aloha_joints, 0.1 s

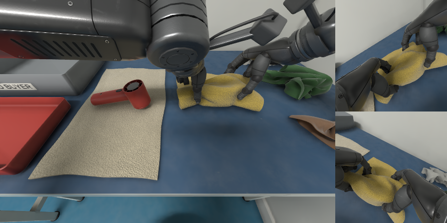R joints 141 56 -88 106 -87 71 -126, 612 -190 829, -6 30 -95, 100 8 -4, 66, tips 14 3 124, 24 83 125, 7 85 125, -10 43 56, -22 42 51. L joints 152 14 -101 99 83 -63 88, 596 -85 816, 3 -24 -97, -99 13 -6, 35, tips 17 -22 125, 24 -75 126, 7 -70 126, -10 -43 56, -22 -42 51. Torso joints 21. Base. Head 0 20. Camera 332 -1 1034, 66 0 -75, 0 -100 0
[2.650, 0.250, -1.768, 1.728, 1.443, -1.093, 1.537, 0.37, 0.017, -0.022, 0.125, 0.024, -0.075, 0.126, 0.007, -0.070, 0.126, -0.010, -0.043, 0.056, -0.022, -0.042, 0.051, 2.468, 0.986, -1.541, 1.843, -1.527, 1.243, -2.195, 0.68, 0.014, 0.003, 0.124, 0.024, 0.083, 0.125, 0.007, 0.085, 0.125, -0.010, 0.043, 0.056, -0.022, 0.042, 0.051, 0.021, 0.000, 0.000, 0.000, 0.001, 0.348]

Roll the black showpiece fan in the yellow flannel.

[2.635, 0.229, -1.722, 1.619, 1.605, -1.161, 1.397, 0.22, 0.017, -0.044, 0.119, 0.023, -0.062, 0.124, 0.006, -0.060, 0.122, -0.010, -0.044, 0.056, -0.022, -0.042, 0.051, 2.468, 0.949, -1.529, 1.751, -1.419, 1.318, -2.223, 0.53, 0.016, 0.025, 0.123, 0.023, 0.074, 0.125, 0.006, 0.076, 0.124, -0.010, 0.043, 0.056, -0.021, 0.041, 0.052, 0.021, 0.000, 0.000, 0.000, 0.000, 0.348]
